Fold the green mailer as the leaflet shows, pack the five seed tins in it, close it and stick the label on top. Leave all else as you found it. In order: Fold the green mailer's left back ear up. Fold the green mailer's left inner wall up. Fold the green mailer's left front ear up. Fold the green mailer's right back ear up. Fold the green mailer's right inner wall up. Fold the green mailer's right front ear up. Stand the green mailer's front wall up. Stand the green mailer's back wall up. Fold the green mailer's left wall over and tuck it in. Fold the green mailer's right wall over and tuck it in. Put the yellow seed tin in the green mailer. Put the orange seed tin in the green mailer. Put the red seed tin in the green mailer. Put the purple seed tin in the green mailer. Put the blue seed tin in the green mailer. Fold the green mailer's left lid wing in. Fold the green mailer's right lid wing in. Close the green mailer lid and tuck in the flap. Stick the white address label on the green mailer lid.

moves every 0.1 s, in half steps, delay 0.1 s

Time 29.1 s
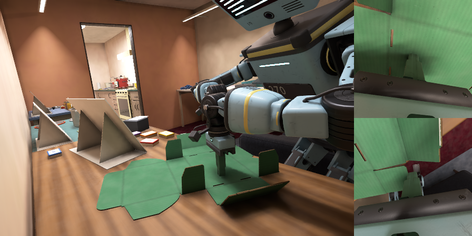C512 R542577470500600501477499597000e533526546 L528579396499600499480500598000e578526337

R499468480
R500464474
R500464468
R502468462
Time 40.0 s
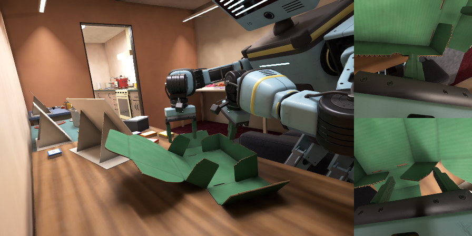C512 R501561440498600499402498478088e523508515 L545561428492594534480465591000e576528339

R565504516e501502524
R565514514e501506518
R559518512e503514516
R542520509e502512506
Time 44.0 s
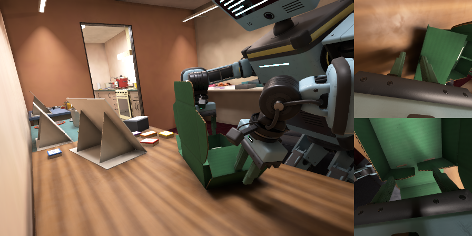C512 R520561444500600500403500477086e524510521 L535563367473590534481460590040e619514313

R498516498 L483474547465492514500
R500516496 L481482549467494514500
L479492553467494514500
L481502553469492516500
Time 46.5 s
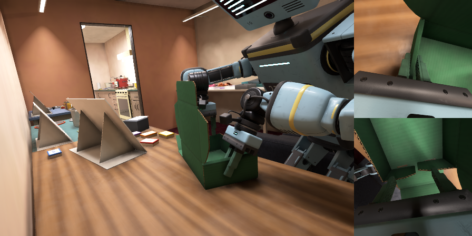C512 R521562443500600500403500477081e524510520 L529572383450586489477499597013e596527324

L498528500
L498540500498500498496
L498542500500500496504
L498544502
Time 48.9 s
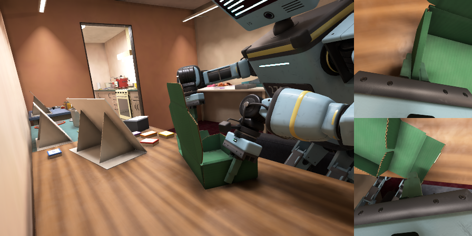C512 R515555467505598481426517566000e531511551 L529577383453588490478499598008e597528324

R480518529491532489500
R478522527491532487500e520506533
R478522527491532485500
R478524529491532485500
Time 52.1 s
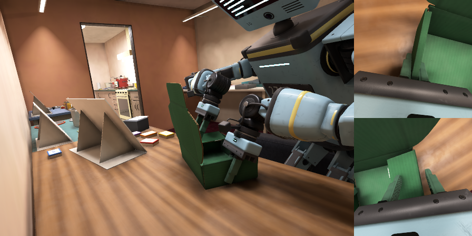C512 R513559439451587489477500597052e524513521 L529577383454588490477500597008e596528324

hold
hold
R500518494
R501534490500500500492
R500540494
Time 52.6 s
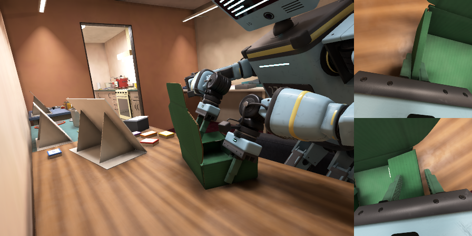C512 R513561438451586488477500597052e524515520 L529577383454588490477500597008e596528324

R498538502500500500479e504512500
R498538508
R500540506500498498490
R497534510500498498490
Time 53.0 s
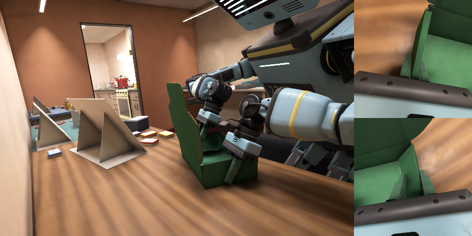C512 R513567439450586489478500597032e525517521 L529577383454588490477500597008e596528324

R497528510500500498490
R498524506500500498490
R498522502500500498490
R498520500500500496491
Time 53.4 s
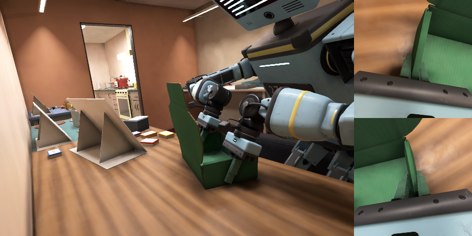C512 R513570441450586489477500597015e526518523 L529577383454588490478500597008e596528324

R500520498
R500530496
R500542494 L496510500498500506514
R500544494500498498500 L494510500498500506509
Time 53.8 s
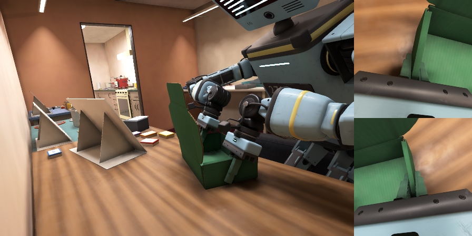C512 R512572441451586489478500598011e526519523 L529577383454588490478500597008e596528324

R500540494 L496512500498498506500
R502536494 L496520500
R502542494 L496528500
R502542494 L496536500
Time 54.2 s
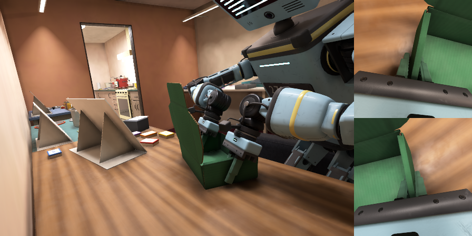C512 R512575441451586489478499597011e526521523 L529577383453587490477499597017e597528324

R500538494498498500507 L496540500
L496540500
hold
L496538498
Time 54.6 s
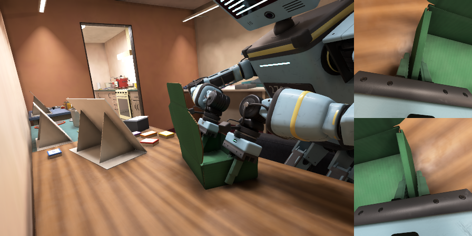C512 R513577441454588488477501597018e527522523 L529578384454588491478499597017e597528324

hold
R496532498
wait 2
R496534498
R496536498e503510488
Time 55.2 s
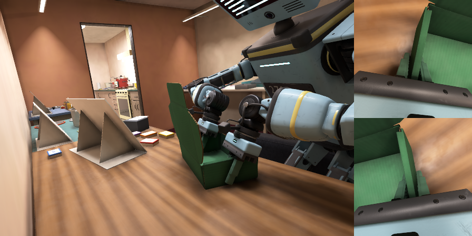C512 R513577441455588487476502597018e527522524 L529578384454588491478499598017e597528324

R496538498
hold
hold
R494510498503502510512 L494512498496498508512
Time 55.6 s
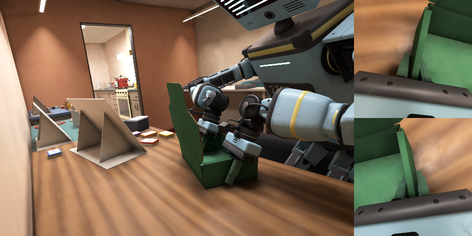C512 R513577441455588487476502597018e526521524 L529578384454588491478499598017e597528324

R494490498 L494492498
R494486498 L494490498
L494494498
hold
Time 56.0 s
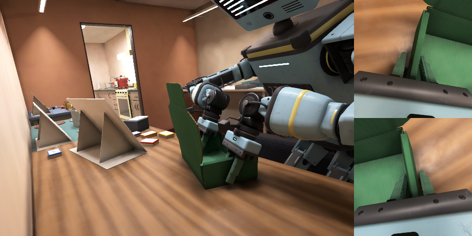C512 R513575440453588488476501597030e526521523 L529576383453588490478499597030e596528324

hold
hold
hold
R500500500
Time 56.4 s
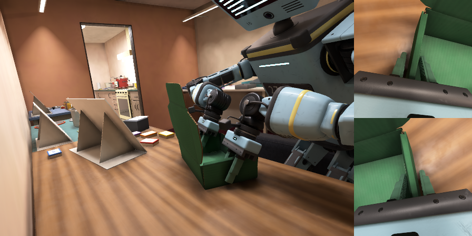C512 R513575440451586488477500597030e526521523 L528576383452587489477500597030e596528324

hold
hold
R502500502
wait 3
R500502500500500500477 L500502500498500500477
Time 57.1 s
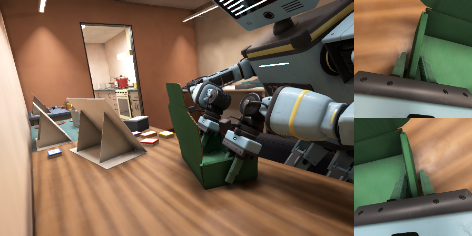C512 R513574441451586488477500597030e526521523 L528576383451587489477500597030e597528324

hold
hold
hold
hold
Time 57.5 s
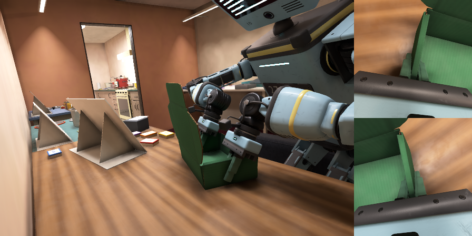C512 R513575441451586489477500597009e526521523 L528576383452587489477500597009e597528324

hold
R502504494 L500506504
R502512494 L500514504
R502520494 L500522504
R502528494 L500530504
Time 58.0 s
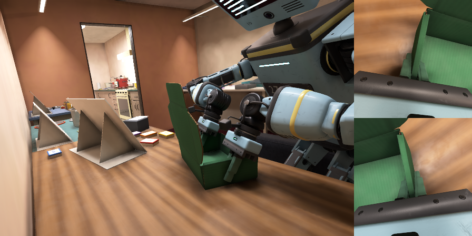C512 R512575441451586489477500597009e526521523 L528576383451587489477500597009e597528324

R502536494 L500538504
R502544494500500496500 L500546504
R502544494 L500548504e498514506
R502542494e502514496
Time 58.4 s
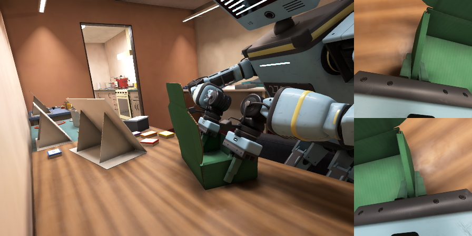C512 R513576441451586489477500597009e527522523 L528577383451587489477500597009e597528324

hold
hold
hold
hold
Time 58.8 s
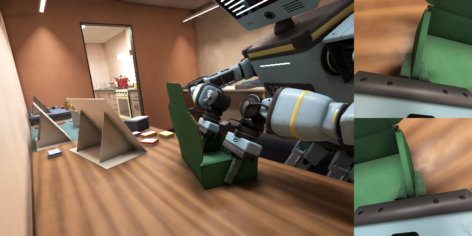C512 R513576441452587489477500597009e526521523 L529577383452587489477500597009e596528324

hold
hold
R500538494
hold
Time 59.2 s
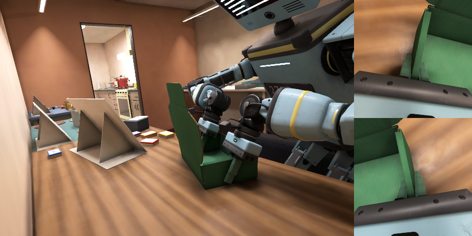C512 R513576441452587489478500597009e526521523 L529577383453587489477500597009e596528324

hold
hold
hold
hold
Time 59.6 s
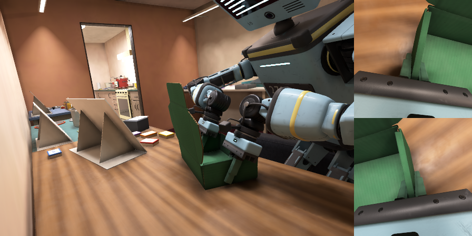C512 R513576441452587489478500597009e526521523 L529577383453587489477500597009e596528324

hold
hold
hold
hold
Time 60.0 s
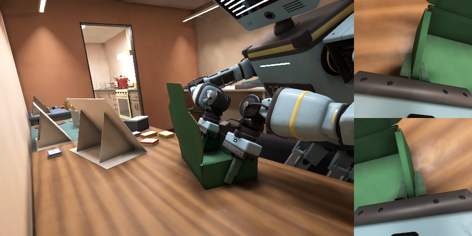C512 R513576441452587489478500597009e526521523 L529577383453587489477500597009e596528324

hold
hold
hold
hold
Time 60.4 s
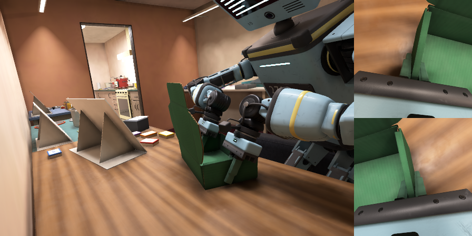C512 R513576441452587489478500597009e526521523 L529577383453588489477500597009e596528324

hold
hold
hold
hold
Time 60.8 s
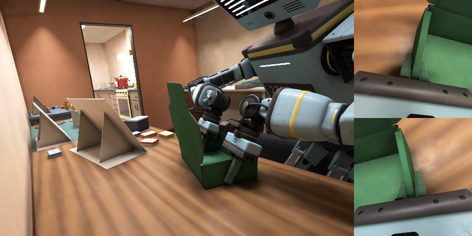C512 R513576441452587489478500597009e526521523 L529577383453588489477500597009e596528324

hold
hold
hold
hold
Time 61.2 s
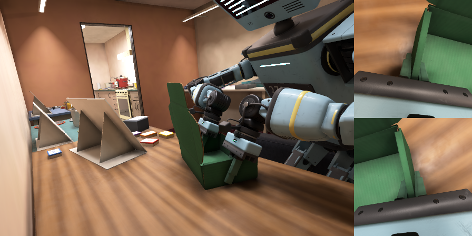C512 R513576441452587489478500597009e526521523 L529577383453588489477500597009e596528324

hold
hold
R498536494498498504503 L496540502500500506503
hold
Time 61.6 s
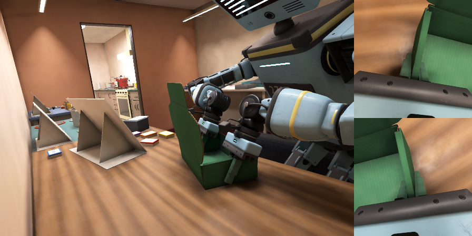C512 R513576441453587489478500597009e526521523 L529577383453588489477500597009e596528324

R498536496
R498536498 L496540500496500506500
R498538498
L496540498
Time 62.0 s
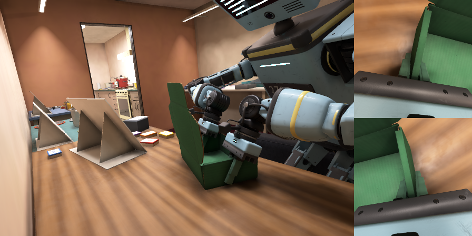C512 R513577441454588488477501597013e526521523 L529578383454588490477499597012e596528324

R496538498502502506487 L496540498496498508488
hold
hold
L494540502498500508500
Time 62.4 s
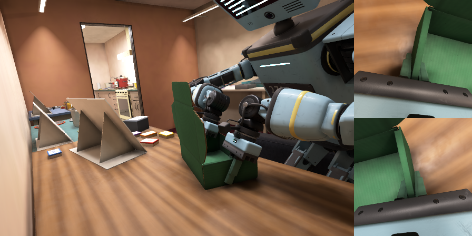C512 R513577441454588489477500597009e526521523 L529578383454588489477500597009e596528324

hold
hold
R496526494498500506515 L496530502498500508514
R498514494498500506521 L496518502498500508521
R496500494498500508500 L496504502
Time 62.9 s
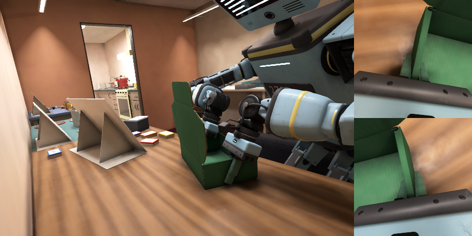C512 R513577441454588490477500597017e526521523 L529578383454588489477500597009e596528324

R496488496 L496490502
R496488498 L494488502
L496492502
R500500500
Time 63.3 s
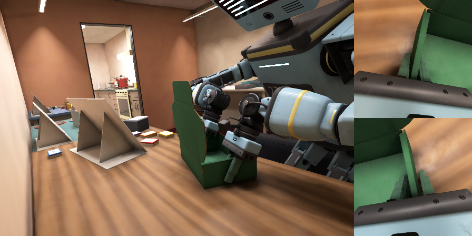C512 R513575441452587489477500597030e526521523 L528576383452587489477500597028e596528324

hold
hold
hold
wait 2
R502504500 L502502500
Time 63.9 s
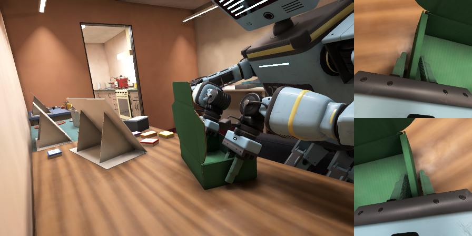C512 R513574441451587489477500597030e526521523 L528576383451586488477500597030e596528324

hold
hold
hold
R516472503e496482500 L514478503
R534440508e492468501 L528454508
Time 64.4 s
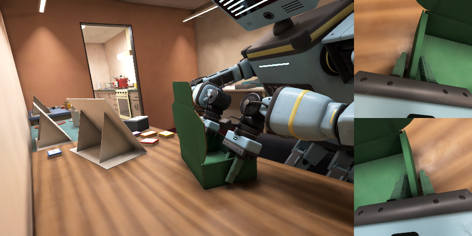C512 R513575441451587489477500597030e526521523 L529576383451586488477500597030e596528324

R545418513e490462501 L537434510
R547418521502500498513e492464505 L541430511
R535432548502500494500e498466534 L535424514
R521454577503500490526e506472568 L523426517
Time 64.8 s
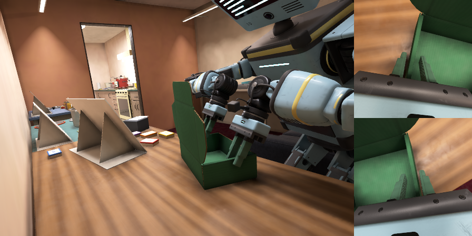C512 R522559443452587488477500597034e524513523 L536563385451586489477500597030e596523322

R506480597503500488500e516486597 L491444523
R495496606505500486519e527492610 L464464526
R491504610505500484500e539490619 L469484516
R491504608503500486519e549486615
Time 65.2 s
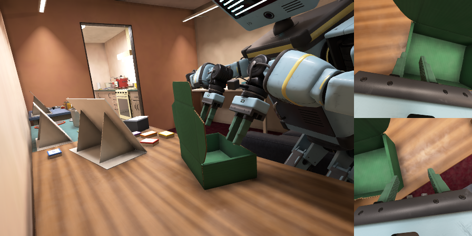C512 R524553466460591490477500597076e530509549 L534550390451587488477500597030e587519326

R493502606505500486500 L500500500
R491502606505500486518
R491504606505500484500
R491504608505500484500
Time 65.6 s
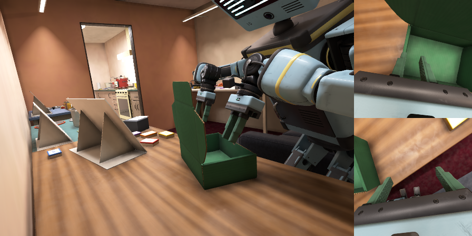C512 R522553489470595493476500597108e544506572 L534550390451587488477500597030e587519326

R491504608503500486500
R491508608503500486500
R493508606505500486500
R491508606505500486500
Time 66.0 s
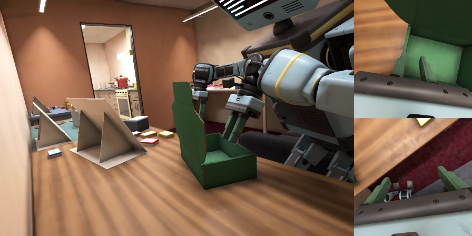C512 R520554509479598494476501597108e558504585 L534550390451587488477500597030e587519326

R491508606505500486500
R491508606505500484500
R491508606505500484500
R494508604505500486500
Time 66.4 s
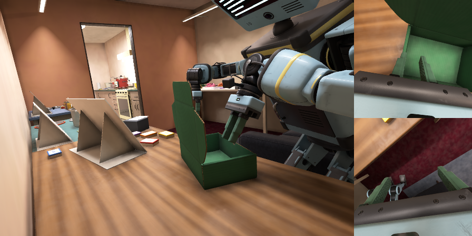C512 R519556533490599497476500597108e573501594 L534550390451587488477500597030e587519326

R494508596505500488500
R495506582503500490500
R495504548502500494500
R499502516
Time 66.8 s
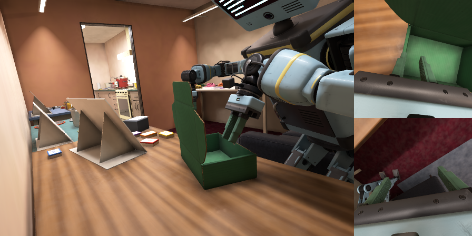C512 R517557555499600499476501597108e582498597 L534550390451587488477500597030e587519326

R500500500
hold
hold
hold
R498500498
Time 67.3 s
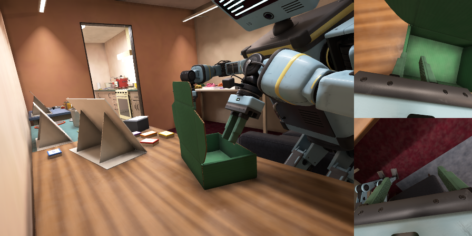C512 R517557555500600500476500597108e582498597 L534550390451587488477500597030e587519326

R498498498 L500498500
hold
hold
hold
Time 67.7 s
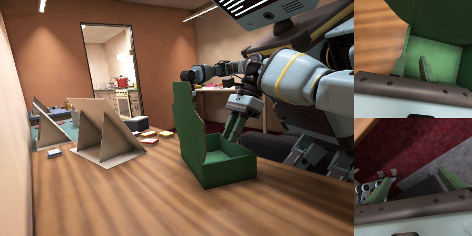C512 R517557555500600500476500597108e582498597 L534549390451587488477500597030e587519326

B500499504
B501495515
B502491531
B502487546
B503483557
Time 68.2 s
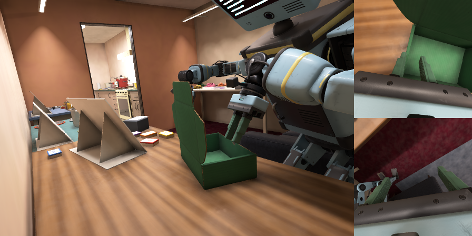C512 R512557551500600500471500596108e575498596 L536549387452587486473500596030e592519326

B504481565
B504480569
B504480568
B504482563
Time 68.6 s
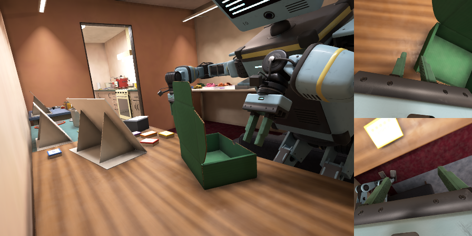C512 R493557534500600500454500589108e547498590 L548549377455587477455500589030e615519327

B503485554
B502488542
B502493526
B501497511
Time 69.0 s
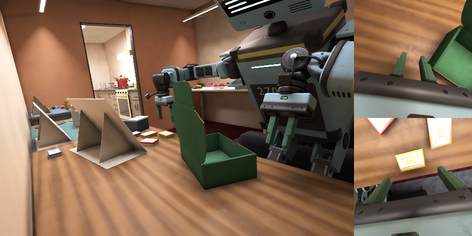C512 R480557515500600500440500580108e523499579 L560550370460587470441500581030e634519332

hold
hold
hold
hold
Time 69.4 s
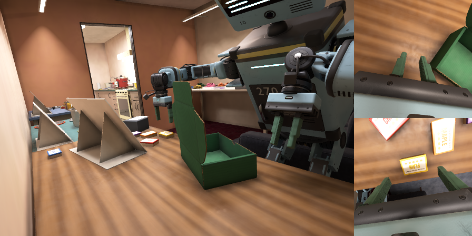C512 R479557513500600500438500579108e521498578 L561550369460587469439500579030e636519333

hold
R498500502
R496500506
hold
hold
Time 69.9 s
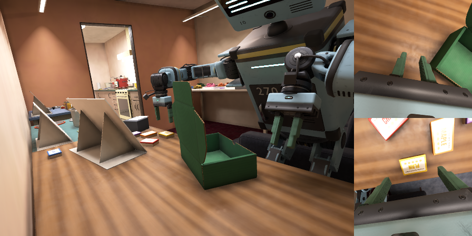C512 R478557514500600500438500579108e521498578 L561550369460587469439500579030e636519333

hold
R498528500500502500500
R496556500
R498572500500502500500
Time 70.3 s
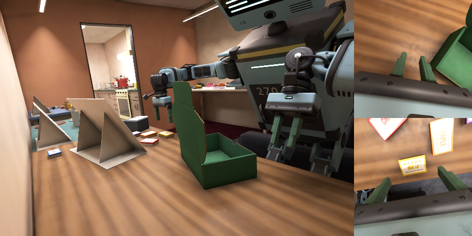C512 R478561514500600500439500579108e520499578 L561549369460587469439500579030e636519333

R500576500500502500500
R500566500
R500550500
R500526500
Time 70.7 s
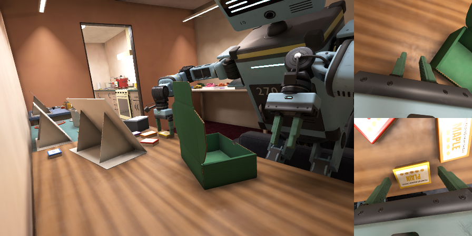C512 R477576514500600500440500580108e519502576 L561550369460587469439500579030e636519333

hold
hold
R500500500500500500460
R500500500500500500460
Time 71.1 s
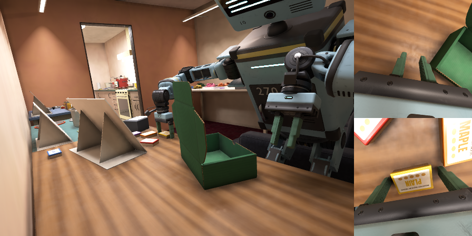C512 R477578514500600500440500580107e518502576 L561550369460587469439500579030e636519333

R500500500500500500460
R500500500500500500460
R500500500500500500490
R500500500500500500490
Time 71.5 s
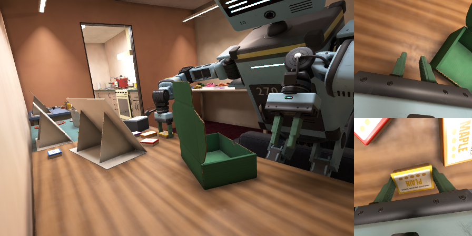C512 R477578514500600500440500580079e518502576 L561550369460587469439500579030e636519333

R500500500500500500490
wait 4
R500466500
R500432500
R502410496
R507408488
